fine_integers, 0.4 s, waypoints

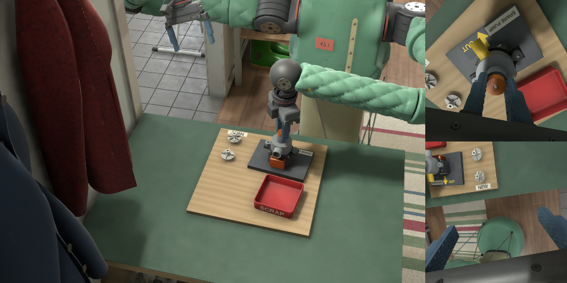R 464 -436 1112, 26 32 -91, 7 -95 -31, 110. L 649 -122 965, 0 0 -100, 82 57 -1, 25. Base. Camera 1817 28 2052, -69 -22 -69, -26 97 -5
46394,-43639,111218,-27901,-316,-3906,11000,64883,-12243,96527,-14481,-27854,88,2451,0,0,0

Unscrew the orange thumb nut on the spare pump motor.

46402,-43638,111204,-27901,-316,-3904,11000,64933,-12212,96586,-11187,-29320,68,1465,8,17,4
